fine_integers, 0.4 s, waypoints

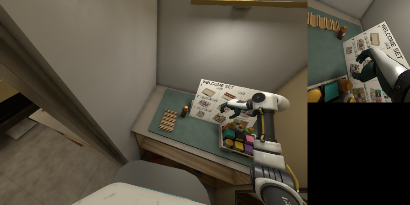R 529 -368 180, -1 -2 -100, 75 66 -2, 38, tips 15 20 125, 24 73 125, 7 74 125, -10 40 66, -21 39 60. Base. Camera 70 10 718, 65 13 -75, 20 -98 0
52854,-36812,18004,12893,28614,-356,3804,1539,2037,12467,2361,7320,12519,665,7361,12535,-1008,3995,6584,-2149,3863,5984,0,0,0

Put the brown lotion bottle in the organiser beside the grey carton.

55974,-22330,16611,5975,30804,129,3819,1538,2047,12468,2363,7303,12516,660,7400,12530,-1016,4073,6505,-2123,3858,5989,2,0,-1
